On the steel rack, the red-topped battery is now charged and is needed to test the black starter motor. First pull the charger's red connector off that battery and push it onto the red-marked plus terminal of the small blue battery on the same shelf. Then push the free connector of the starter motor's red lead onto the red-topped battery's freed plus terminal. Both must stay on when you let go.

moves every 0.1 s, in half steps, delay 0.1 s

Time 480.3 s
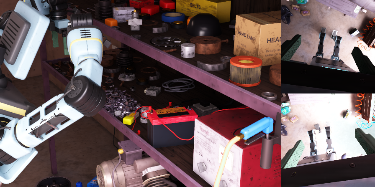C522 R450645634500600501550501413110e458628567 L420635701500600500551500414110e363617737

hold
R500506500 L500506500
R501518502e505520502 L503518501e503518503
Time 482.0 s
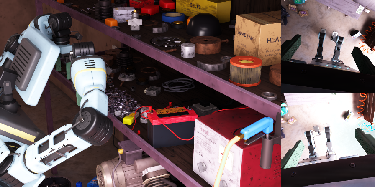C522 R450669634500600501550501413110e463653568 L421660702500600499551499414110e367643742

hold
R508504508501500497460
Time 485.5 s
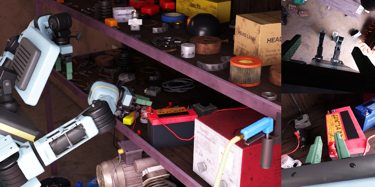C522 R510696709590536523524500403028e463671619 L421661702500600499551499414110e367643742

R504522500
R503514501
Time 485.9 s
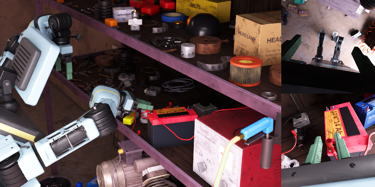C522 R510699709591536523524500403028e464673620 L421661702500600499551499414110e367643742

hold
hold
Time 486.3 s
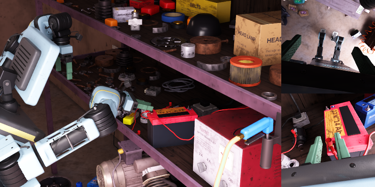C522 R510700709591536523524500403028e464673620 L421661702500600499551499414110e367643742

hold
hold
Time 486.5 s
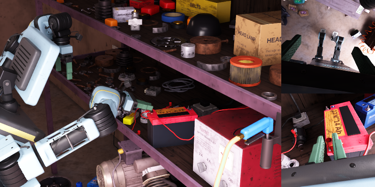C522 R510700709591536523524500403012e464673620 L421661702500600499551499414110e367643742

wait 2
R500494500
R500486500
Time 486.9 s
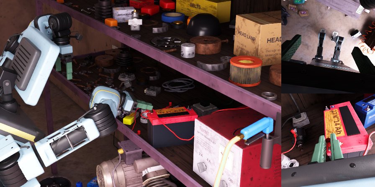C522 R510700709591536523524500403011e464673620 L421661702500600499551499414110e367643742

R500478500
R500472500
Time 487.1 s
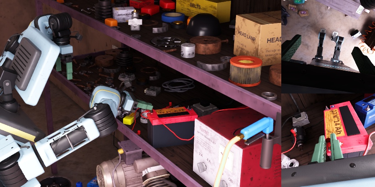C522 R510699709590537523524500403011e464672619 L421661702500600499551499414110e367643742

R500474500
R502480499
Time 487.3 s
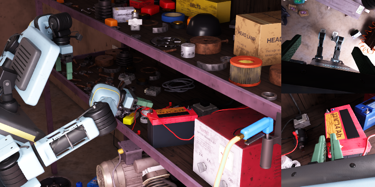C522 R510696709591536523524501403011e464671619 L421661702500600499551499414110e367643742

R504476494
R508474484500502500500
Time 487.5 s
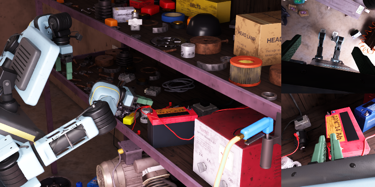C522 R511693709591536523525501403011e463670618 L421661702500600499551499414110e367643742

R518476465500506500500
R530480447500510500500
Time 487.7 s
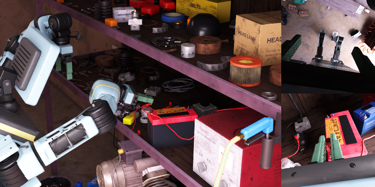C522 R511691707591535523524501403011e463669618 L421661702500600499551499414110e367643742

R549484434500514500500
R567488431498516501500
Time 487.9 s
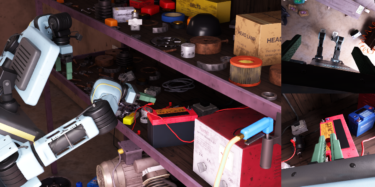C522 R514689701591535519521501402011e465668614 L421661702500600499551499414110e367643742

R581492434498518501500
R588496435500518500500
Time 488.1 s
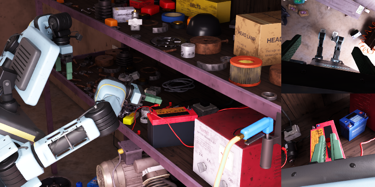C522 R522687694592536514515500401011e466667609 L421661702500600499551499414110e367643742

R591502438500516500500
R593504442499516498500
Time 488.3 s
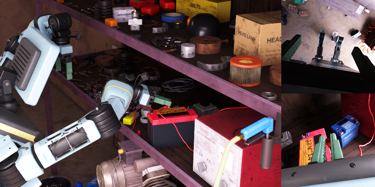C522 R532687687593536507508500400011e468668607 L421661702500600499551499414110e367643742

R594508444499516498500
R592512445500516500500
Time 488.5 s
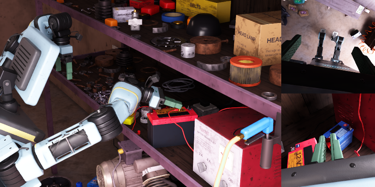C522 R542687680593536501501500400011e469670606 L421661702500600499551499414110e367643742

R591518447500514500500
R588526451499514498500
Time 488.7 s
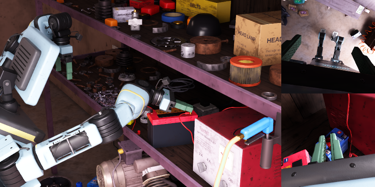C522 R553688674593536495495500400011e470673607 L421661702500600499551499414110e367643742

R576528458501512497500
R559530469502508499500
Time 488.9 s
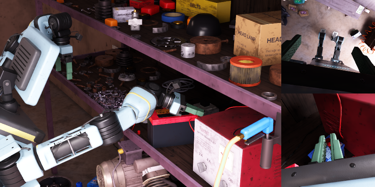C522 R563691668593536490489500401011e470677609 L421661702500600499551499414110e367643742

R541526479500504500500
R525524487500504500500
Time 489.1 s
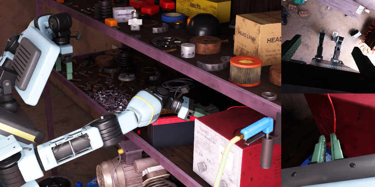C522 R570694665593536487486500401011e469680613 L421661702500600499551499414110e367643742

R513526495
R503528501
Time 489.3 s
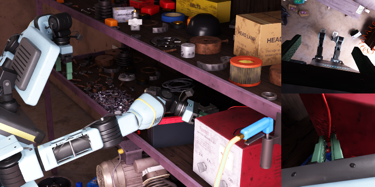C522 R573697663592536486484500401011e469683615 L421661702500600499551499414110e367643742

R501520502
R500512500
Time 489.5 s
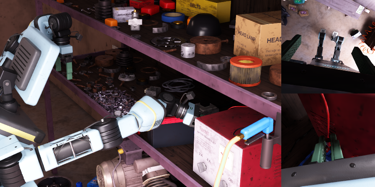C522 R573700663592536485484500401011e469684615 L421661702500600499551499414110e367643742

hold
R500502500
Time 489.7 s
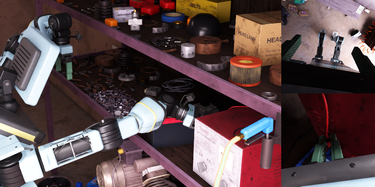C522 R573701663592536485484500401011e469685615 L421661702500600499551499414110e367643742

hold
hold
R497504497501500497500
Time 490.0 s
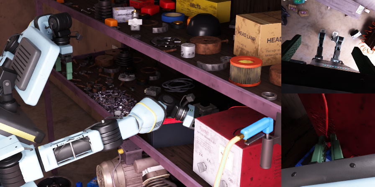C522 R573702663592536485484500401011e469685615 L421661702500600499551499414110e367643742

R494510496502500495500
R496512495502498495500
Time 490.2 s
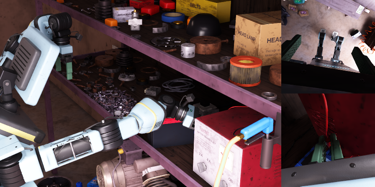C522 R573702663593535485484501401011e470685614 L421661702500600499551499414110e367643742

R497512499
R499510498
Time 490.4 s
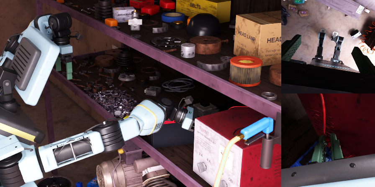C522 R572703662593533486485502401011e471685611 L421661702500600499551499414110e367643742

R500508500
R500508500
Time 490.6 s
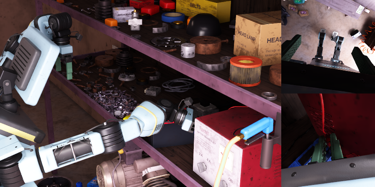C522 R572704662593533487485502401011e471685611 L421661702500600499551499414110e367643742

R498510501
R500510500
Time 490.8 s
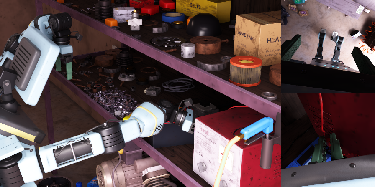C522 R572705662593533487485502401011e471686610 L421661702500600499551499414110e367643742

R500512500
R500514500
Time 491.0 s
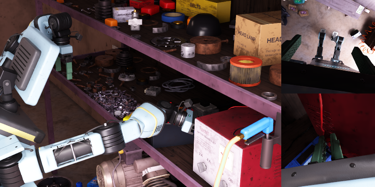C522 R572706662594532487485502401011e471686610 L421661702500600499551499414110e367643742

R500518500
hold
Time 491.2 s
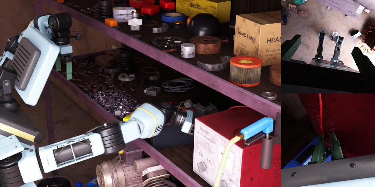C522 R572706662594532487485502401011e471686610 L421661702500600499551499414110e367643742

hold
hold
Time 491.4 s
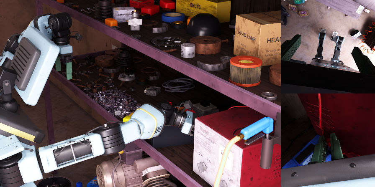C522 R572707662594532487485502401011e472687610 L421661702500600499551499414110e367643742

R500502500
R500498500
hold
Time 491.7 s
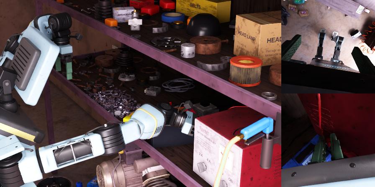C522 R572707662594532487485502401011e472687610 L421661702500600499551499414110e367643742

hold
hold
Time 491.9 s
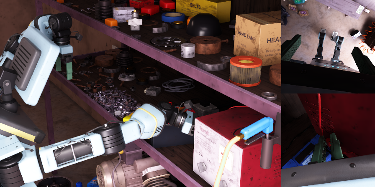C522 R572707662593533487485502401011e471687610 L421661702500600499551499414110e367643742

hold
hold
R500496500
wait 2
R500496500499500498517
hold
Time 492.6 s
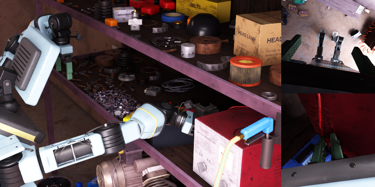C522 R572707662593533487485502401011e471686611 L421661702500600499551499414110e367643742

hold
hold
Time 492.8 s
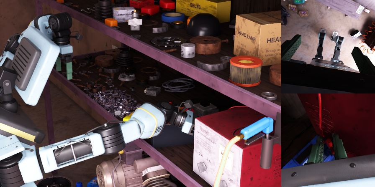C522 R572706662594533486485502401028e471686611 L421661702500600499551499414110e367643742

R498498501
R496488502
